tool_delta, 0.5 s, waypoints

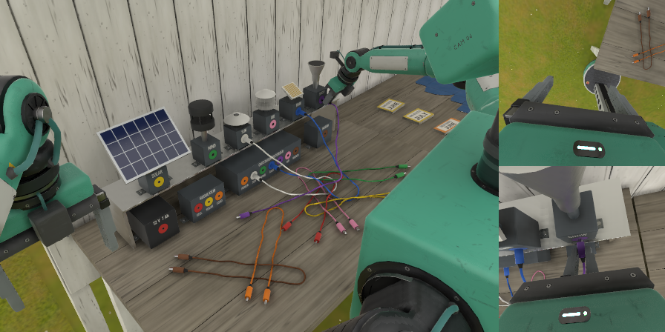R 263 628 1312, -36 85 39, 73 0 68, 13. L -242 360 317, -1 100 0, 69 1 73, 110. Base. Camera 814, -3 57 82, 100 5 0

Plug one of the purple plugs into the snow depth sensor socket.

R513499508500500501487 L501499501500500500500 B500500500
